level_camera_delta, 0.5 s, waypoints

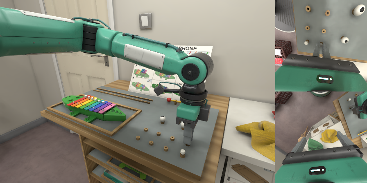R 318 55 213, 0 100 0, -57 0 82, 110. L 139 294 364, 0 100 0, 54 0 84, 10. Base. Camera 336, -1 36 93, 100 4 0

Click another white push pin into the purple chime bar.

R500500500500500500500 L489464509500499500490 B500500500
